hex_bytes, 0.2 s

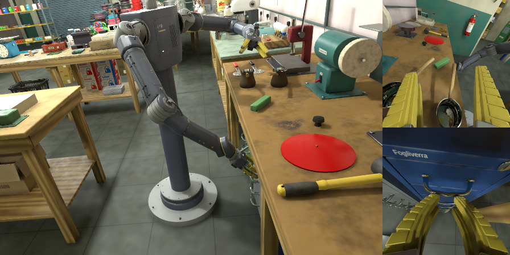R 235 846 1057, 71 70 -1, -1 0 -100, 29. L 307 354 1467, -12 30 -95, -95 -32 2, 110. Camera 885, -6 46 88, 99 12 0

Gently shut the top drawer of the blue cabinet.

84C801854800800800BD88008007FF800800800002
